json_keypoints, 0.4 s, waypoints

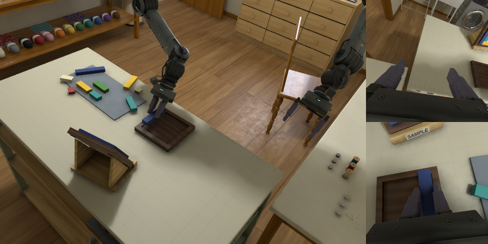R 337 -155 74, 57 -21 -80, -34 -94 0, 28. L 387 403 252, 68 -36 -64, -36 -92 13, 94. Base. Camera 1255 179 939, -72 -16 -68, -30 95 10
{"right": {"points": [268.7, -130.3, 169.4, 345.0, -132.4, 73.7, 328.4, -177.9, 73.7]}, "left": {"points": [304.9, 445.5, 328.2, 366.3, 350.0, 259.2, 407.1, 455.4, 243.9]}, "base": [0.0, 0.0, 0.000]}

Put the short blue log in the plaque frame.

{"right": {"points": [269.1, -130.2, 171.6, 340.5, -146.2, 75.9, 333.6, -165.0, 76.0]}, "left": {"points": [304.5, 446.0, 327.8, 365.9, 350.5, 258.8, 406.7, 455.9, 243.5]}, "base": [0.1, 0.0, 0.000]}
